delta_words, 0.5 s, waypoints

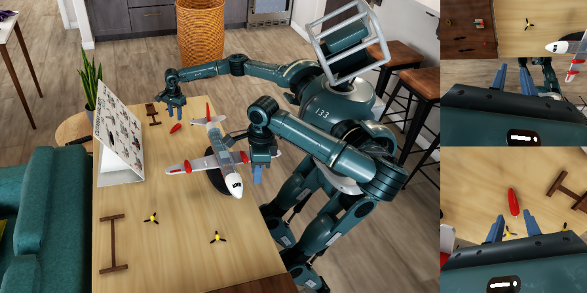R -208 988 1426, 0 100 0, -83 0 55, 41. L 104 693 720, -1 100 0, -1 0 100, 29. Base. Camera 1069, 0 64 77, 100 -1 0

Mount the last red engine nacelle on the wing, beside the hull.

R away 1 L right 1 up 1 away 1 tipaway 0 B510508487
